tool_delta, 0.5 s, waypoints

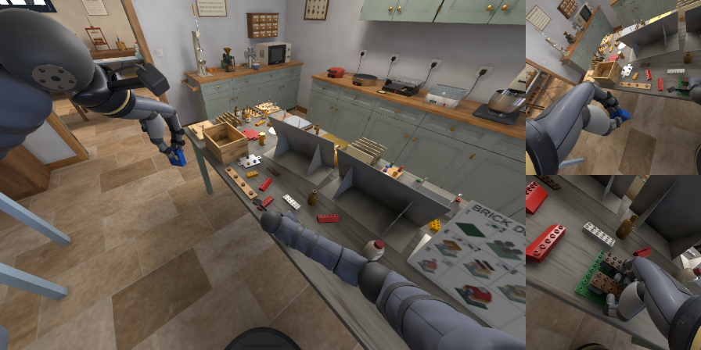R 90 684 396, -5 100 6, 79 0 61, 16, tips 18 25 107, 18 67 108, 7 45 63, -10 43 56, -22 42 51. L -203 228 330, 0 100 1, -14 1 -99, 10, tips 15 -33 124, 24 -58 126, 6 -59 125, -10 -43 56, -22 -42 51. Base. Head 0 43. Camera 709, 0 68 73, 100 0 0

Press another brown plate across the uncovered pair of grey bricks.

R499500508500500500485t500509497i501490496m500499500r500500500l500500500 L500499500500500500490t503480493i498512495m500508496r500500500l500500500 B500500500 E501500
